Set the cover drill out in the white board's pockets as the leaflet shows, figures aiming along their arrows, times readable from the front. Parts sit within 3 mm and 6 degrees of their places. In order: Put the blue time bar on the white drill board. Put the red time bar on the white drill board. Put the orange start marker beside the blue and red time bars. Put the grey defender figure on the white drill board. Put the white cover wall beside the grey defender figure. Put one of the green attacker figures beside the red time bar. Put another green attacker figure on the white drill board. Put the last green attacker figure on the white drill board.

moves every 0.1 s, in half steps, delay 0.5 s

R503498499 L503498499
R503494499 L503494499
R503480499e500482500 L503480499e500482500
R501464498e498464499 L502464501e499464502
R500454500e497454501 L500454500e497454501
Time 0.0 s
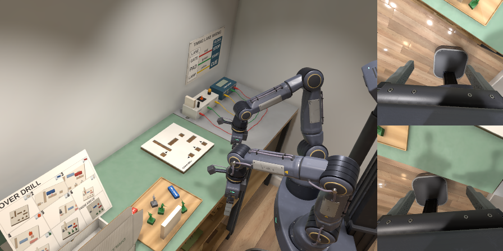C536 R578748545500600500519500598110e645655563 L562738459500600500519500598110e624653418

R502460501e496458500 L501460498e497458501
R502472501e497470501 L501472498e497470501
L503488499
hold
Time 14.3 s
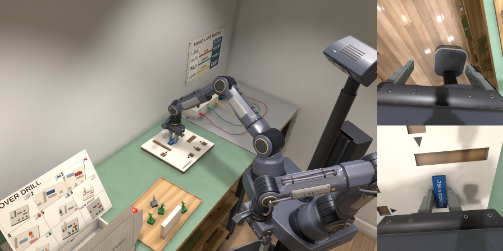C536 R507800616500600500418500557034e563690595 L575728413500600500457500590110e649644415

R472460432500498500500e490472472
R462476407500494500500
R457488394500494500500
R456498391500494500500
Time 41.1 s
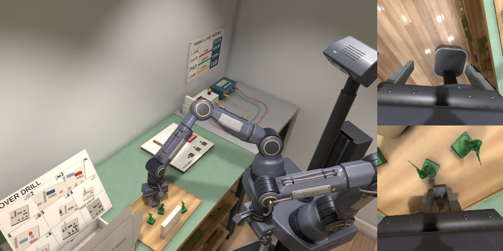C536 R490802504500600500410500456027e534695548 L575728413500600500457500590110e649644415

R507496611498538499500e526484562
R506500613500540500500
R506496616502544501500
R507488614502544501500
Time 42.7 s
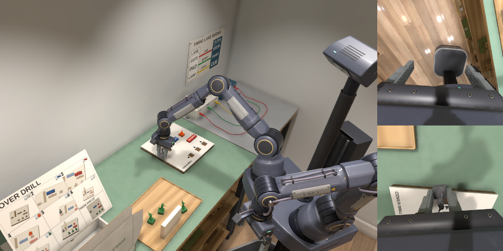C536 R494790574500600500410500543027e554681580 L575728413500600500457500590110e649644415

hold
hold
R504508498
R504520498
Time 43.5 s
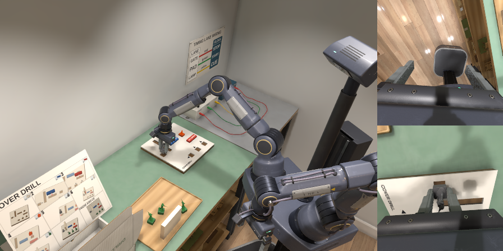C536 R495792587500600500418500557027e555683583 L575728413500600500457500590110e649644415

R501508498
R501508498
hold
hold
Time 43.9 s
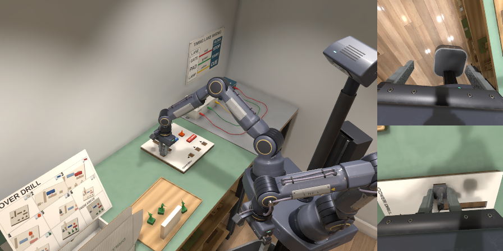C536 R495796587500600500418500557027e554686584 L575728413500600500457500590110e649644415

R503500499499500502517
hold
hold
hold
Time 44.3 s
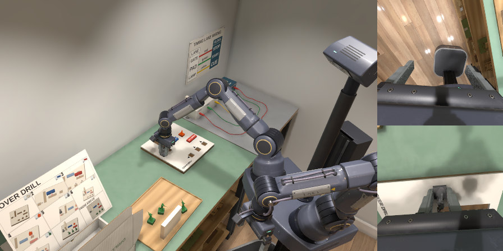C536 R495799587500600500418500558027e553688585 L575728413500600500457500590110e649644415

hold
hold
R501492498
R502468497
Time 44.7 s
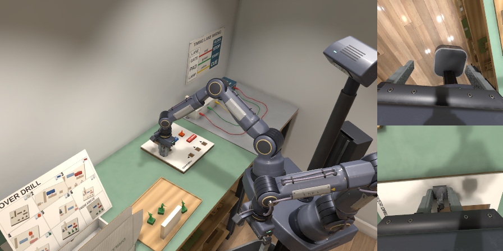C536 R495799587500600500418500558030e554688585 L575728413500600500457500590110e649644415

R500440493
R493408481501500498500
R485394464
R473402435502498497500
R469432408504496498500
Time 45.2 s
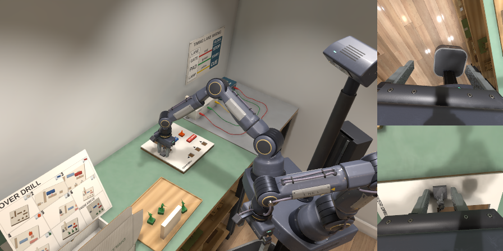C536 R495799587500600500418500558044e554688585 L575728413500600500457500590110e649644415

R468462387504496498500
R481484381
R499498376501498498500
R516500375500496500500
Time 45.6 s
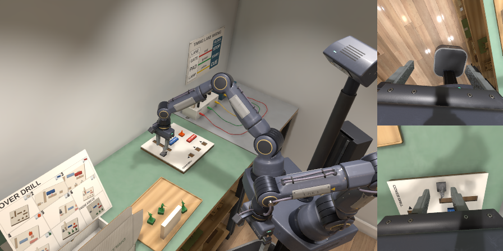C536 R492780582500600500418500557044e557678581 L575728413500600500457500590110e649644415

R531502375
R541504374496498502500e495486463
R542506380e494490465
R540506378496500502500
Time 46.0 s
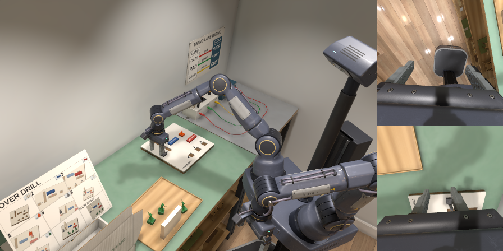C536 R487773559502600503417500556044e553675571 L574728413500600500457500590110e649644415

R535508380496498502500
R533508379
R530502384
R530494384
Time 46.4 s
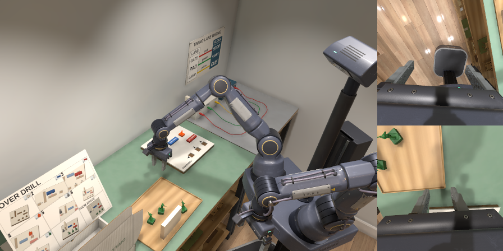C536 R492774536501600502416500554044e551672562 L575728413500600500457500590110e649644415

R534490384
R538490389
R538494401e491510444
R530502420
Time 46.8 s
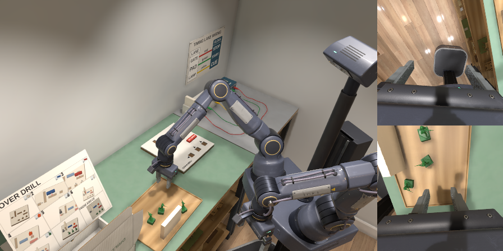C536 R500776508500600500415500553044e548671551 L575728413500600500457500590110e649644415

R522514443
R514524466
R507518485
hold
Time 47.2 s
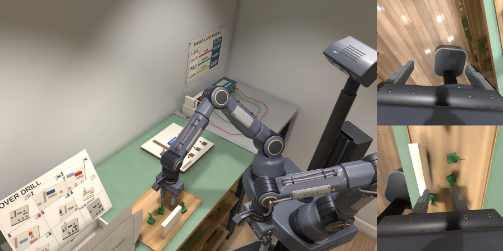C536 R507775484500600500415500553044e546671537 L575728412500600500457500590110e649644415

R502498501
hold
hold
hold
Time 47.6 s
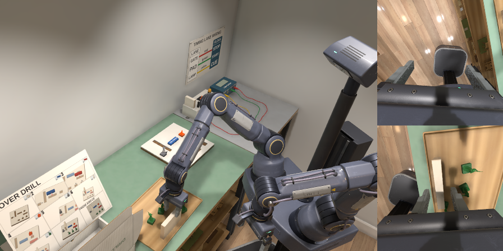C536 R511778473500600500415500553044e544674529 L575728412500600500457500590110e649644415

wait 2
R502500504
hold
R502498501
hold
R503508502
R506528509500498500500
R508542510
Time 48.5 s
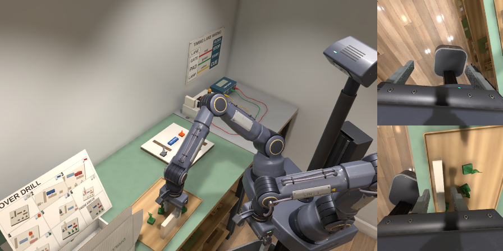C536 R511778473500600500415500553044e544675529 L575728412500600500457500590110e649644415

R507542507
R504528505
R503512502
R502502501
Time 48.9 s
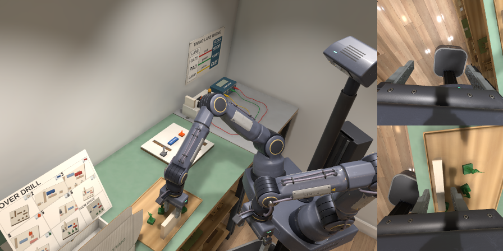C536 R511780474500600500415500553044e544675529 L575728412500600500457500590110e649644415

hold
hold
R500498500500500500460
R502498501500500500460
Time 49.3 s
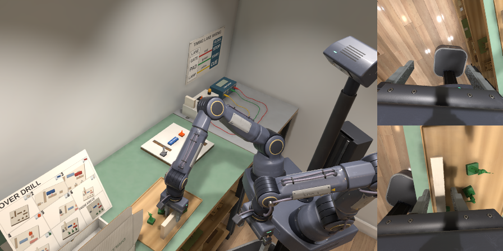C536 R512787475500600500415500553044e542678527 L575728412500600500457500590110e649644415

R502498501500500500460
hold
R502498501500500500460
hold
hold
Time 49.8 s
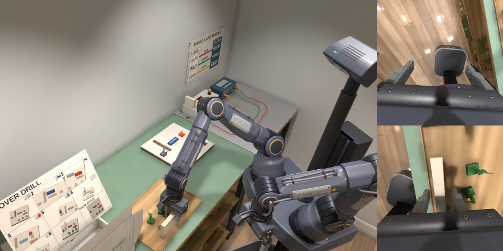C536 R512788475500600500415500553044e542678527 L575728412500600500457500590110e649644415

hold
R501484503
R501462506500502500500
R494434520499508502500
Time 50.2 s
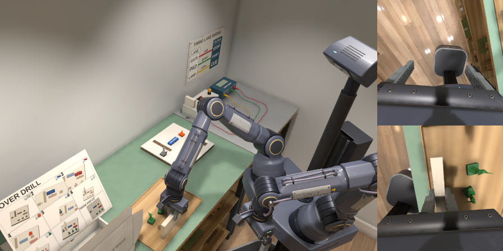C536 R512788475500600500415500553019e542678527 L575728412500600500457500590110e649644415

R489416543499514502500
R483420570500522500500
R478434590500530500500
R473452604500536500500
R474466607500538500500
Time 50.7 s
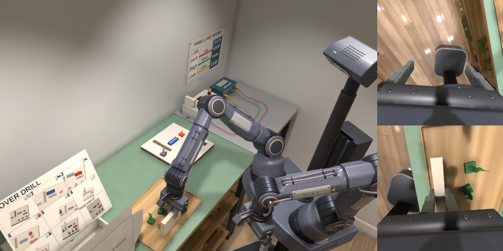C536 R512783476500600500416500554019e543676528 L575728412500600500457500590110e649644415

R476478608500538500500e524484556
R476484611500540500500e521488552
R478488612500540500500e522490547
R483492608500538500500
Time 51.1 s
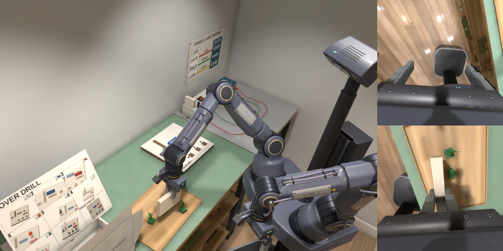C536 R507768491499600500427500568019e550667539 L575728413500600500457500590110e649644415

R487494613500540500500
R491496611503538499500
R494498613503538499500
R498498613501536498500
